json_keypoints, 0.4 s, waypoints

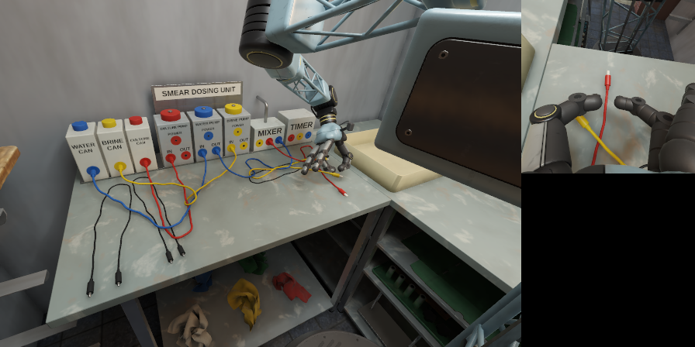R 452 -331 861, -62 30 -73, 28 95 15, 18, tips 0 -22 158, 30 125 157, 0 20 160, -30 124 157. Camera 119 391 1332, 59 -58 -56, -67 -74 7
{"arm": {"points": [526.2, -366.8, 948.9, 447.0, -349.3, 858.4, 457.8, -313.2, 864.0], "thumb": [0.0, -21.6, 157.8], "index": [30.3, 125.0, 156.7], "middle": [0.0, 19.7, 160.0], "ring": [-30.3, 124.4, 156.8]}}

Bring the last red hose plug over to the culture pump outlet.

{"arm": {"points": [480.1, -343.7, 913.0, 407.9, -330.8, 816.1, 418.7, -294.2, 820.5], "thumb": [0.0, -21.5, 157.9], "index": [30.3, 125.3, 157.0], "middle": [0.0, 20.4, 159.9]}}
